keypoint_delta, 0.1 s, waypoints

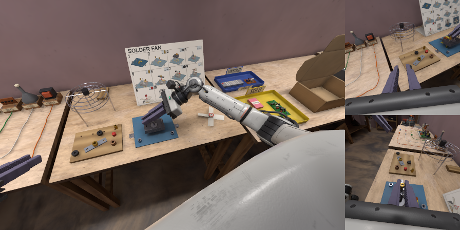R -119 473 396, -81 56 -19, -24 0 97, 12. L -439 419 190, 3 57 82, 100 0 -4, 24. Base. Head -30 48. Camera 565, 0 74 67, 100 0 0

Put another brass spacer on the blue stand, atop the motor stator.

R500515500499498505501498496 L499499500502501499502501500 B500500500 E499500
